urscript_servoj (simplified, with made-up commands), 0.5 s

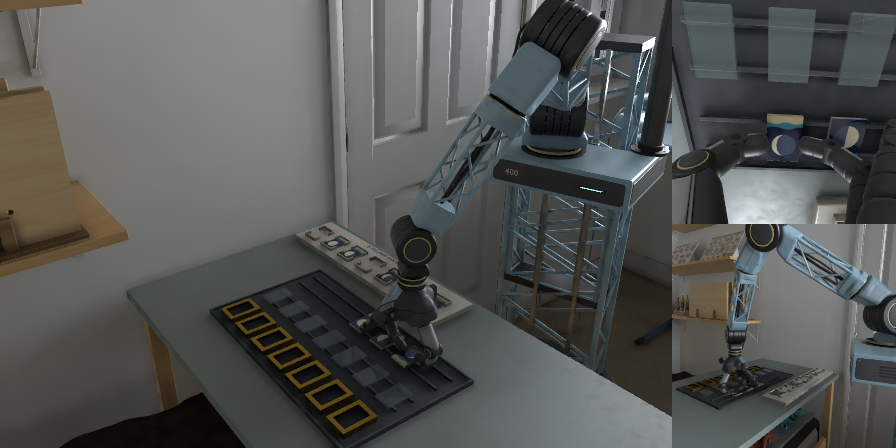R joints -23 55 -32 108 53 33 61, 684 -23 21, 0 0 -100, -28 -96 0, 36, tips 0 -31 159, 30 125 157, 0 28 161, -30 124 157. Torso joints 578. Base. Camera 1634 594 882, -68 -59 -43, -64 77 -3
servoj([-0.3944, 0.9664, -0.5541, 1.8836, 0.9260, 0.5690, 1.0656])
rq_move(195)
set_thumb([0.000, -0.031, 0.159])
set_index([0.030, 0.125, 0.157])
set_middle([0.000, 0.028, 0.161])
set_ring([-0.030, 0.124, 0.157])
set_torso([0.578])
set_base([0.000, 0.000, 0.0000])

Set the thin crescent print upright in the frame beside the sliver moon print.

servoj([-0.3959, 0.9635, -0.5560, 1.8850, 0.9240, 0.5710, 1.0669])
rq_move(200)
set_thumb([0.000, -0.031, 0.157])
set_index([0.030, 0.120, 0.162])
set_middle([0.000, 0.026, 0.159])
set_ring([-0.030, 0.120, 0.161])
set_base([0.000, 0.000, 0.0004])
